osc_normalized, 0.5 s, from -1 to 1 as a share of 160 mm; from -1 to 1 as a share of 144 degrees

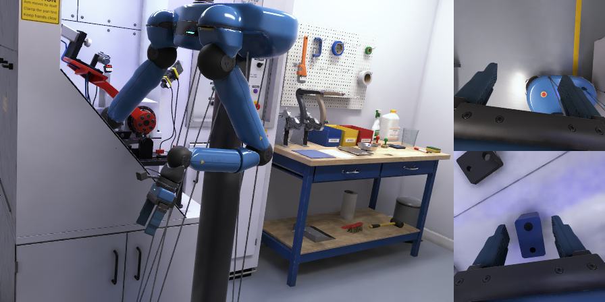R 326 -689 761, -7 -25 -97, -96 27 0, 66. L 272 241 943, 42 6 -90, -12 -99 -12, 94. Base. Camera 726 1380 1457, -51 -83 -21, -86 50 11

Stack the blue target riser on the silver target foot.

[0.001, -0.001, -0.027, 0.000, 0.000, 0.000, -0.41, -0.004, 0.003, -0.029, 0.000, 0.000, 0.000, -1.00, 0.000, 0.000, 0.000]
